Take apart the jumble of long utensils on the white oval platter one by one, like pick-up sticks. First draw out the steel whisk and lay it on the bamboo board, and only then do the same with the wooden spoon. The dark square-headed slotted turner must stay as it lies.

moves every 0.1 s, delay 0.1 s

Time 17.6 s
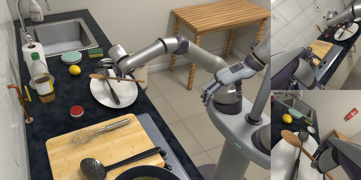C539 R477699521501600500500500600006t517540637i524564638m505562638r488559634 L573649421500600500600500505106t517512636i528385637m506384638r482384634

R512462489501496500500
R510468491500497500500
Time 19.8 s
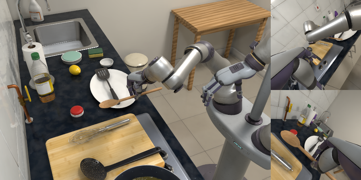C539 R498681459495600506441492581006t517540637i524563638m505562638r488559633 L573649421500600500600500505106t517512636i528385637m505384638r482384634

R499528460500495500500
R494537466500498500500
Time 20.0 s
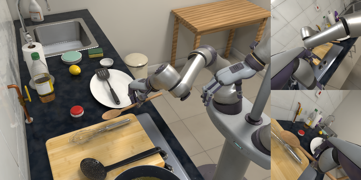C539 R499684450493600507434491575006t517540637i524563638m505562638r487559633 L573649421500600500600500505106t517512636i528385637m505384638r482384634

R491539475
R490534482
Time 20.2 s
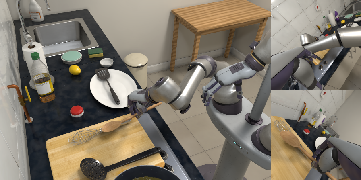C539 R498692442494600507433491574006t517540637i523563638m506562638r487559633 L573649421500600500600500505106t517512636i528385637m506384638r482384634

R492526486499499500500t500515495i499490497m500496499r500499499
R494518492499499501500t500505499i500497499m500499500r500499500
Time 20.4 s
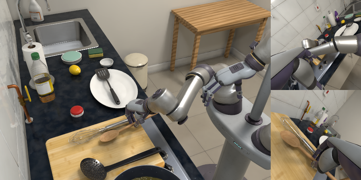C539 R495700437494600507433490574006t517540637i523563638m505562638r487559633 L573649421500600500600500505106t517512636i528385637m505384638r482384634

R495512495499500502500t500501500i500499500m500499500r500499500
R491505493496499505500t500501500i500499500r500499500
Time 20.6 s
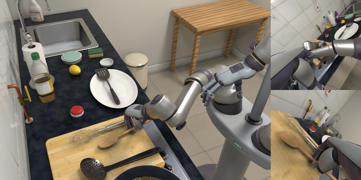C539 R494704435493600506432491573007t517539637i524564638m506562638r487560633 L573649421500600500600500505106t517512636i528385637m506384638r482384634

R485502489493499509500i500499500
R480502487492499511500m500499499
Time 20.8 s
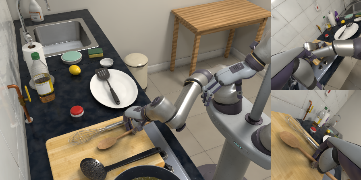C539 R492705434490599504432490573009t516538637i524564639m505562639r487560633 L573649421500600500600500505106t517512636i528385637m506384638r482384634

R479502485492499511500t501500499i500501499m500502499r500502500
R483502488493499510500t501494499i501507499m500509499r499506500
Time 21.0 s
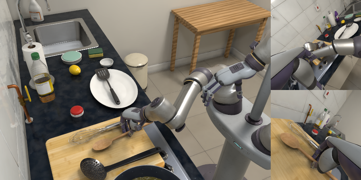C539 R488705431482598498433489573009t516538637i524565639m505562638r487559633 L573649421500600500600500505106t517512636i528385637m505384638r482384634

R488501491495499507500t501490499i501511499m500513499r499514500
R493501495498499504500t501489500i501508500m500509500r499511500
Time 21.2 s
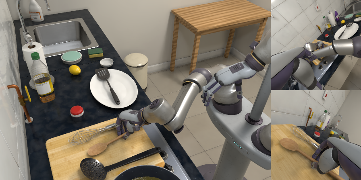C539 R483705428474596493433487573012t516538636i524567638m506565638r487562633 L573649421500600500600500505106t517512636i528385637m505384638r482384634

Rt500491500i500502500m500503500
R500500500t500493500i500498500
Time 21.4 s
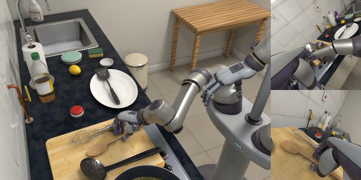C539 R482705427471595491433487573026t517532636i525574638m506574637r486572633 L573649421500600500600500505106t517512636i528385637m506384638r482384634

R500499500t500494501m500499500
Rt500496501
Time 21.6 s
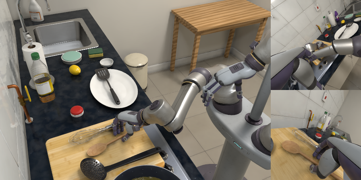C539 R481705427471595491433486573029t517529636i524573638m505574637r486573633 L573649421500600500600500505106t517512636i528385637m505384638r482384634

Rt500499501
Rt500500501
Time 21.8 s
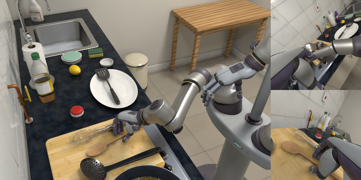C539 R481704427471595491433486573031t517526637i524572638m506573637r486573633 L573649421500600500600500505106t517512636i528385637m505384638r482384634

Rt500501500
R501499500t500502500
R503489504t500503500
R507477508t500498500i500505500m500505500r500505500
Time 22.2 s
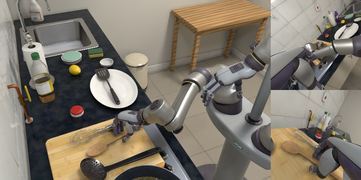C539 R482704427471595491433486573030t517527637i524572638m505573637r486573633 L573649421500600500600500505106t517512636i528385637m506384638r482384634

R511466511t499492500i501511500m500510500r499511500
R514460514t499486500i501515500m500515500r499514500
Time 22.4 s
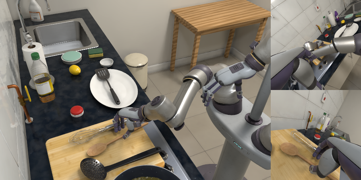C539 R483700428471595491433486573030t517528637i524574638m506574637r486574633 L573649421500600500600500505106t517512636i528385637m505384638r482384634

R518458521t500488500i501512500r499512500
R521463526
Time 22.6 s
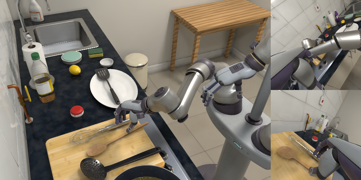C539 R486691431471595491433486573047t516520637i525583638m505583638r485584634 L573649421500600501600500505106t517512636i528385637m505384638r482384634

R524468531i500502500
R526474534
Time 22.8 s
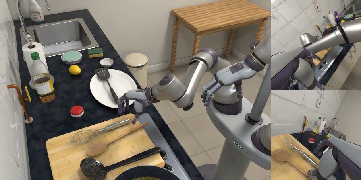C539 R491682437470595491433486573059t516514637i526589638m506589638r485589634 L573649421500600501600500505106t517512636i528385637m505384638r482384634

R525478533
R522482529
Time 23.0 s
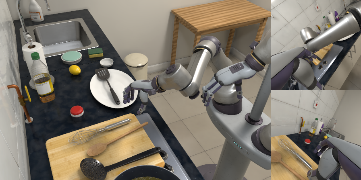C539 R497676445470595491433486573060t517513637i526589638m506589637r485590633 L573649421500600501600500505106t517512636i528385637m505384638r482384634

R517486523
R512490515
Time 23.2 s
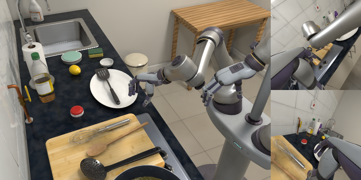C539 R502673451470595491433486573060t517513637i526589638m505589637r485590633 L573649421500600501600500505106t517512636i528385637m506384638r482384634

R505496507
hold
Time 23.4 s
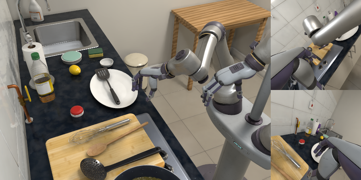C539 R504670455470595491433486573060t517513637i526589638m506589637r485590633 L573649421500600501600500505106t517512636i528385637m505384638r482384634

R500500500
hold
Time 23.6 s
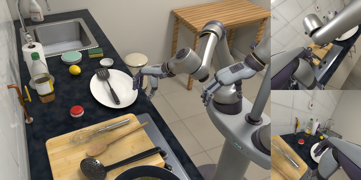C539 R505670455471595491433486573060t517513637i526589638m506589637r485590633 L573649421500600500600500505106t517512636i528385637m506384638r482384634

hold
hold
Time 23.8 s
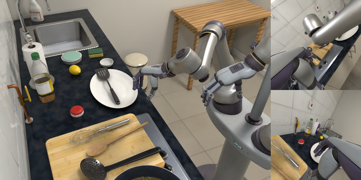C539 R505670455471595491433486573060t517513637i526589638m505589637r485590633 L573649421500600500600500505106t517512636i528385637m505384638r482384634

hold
hold
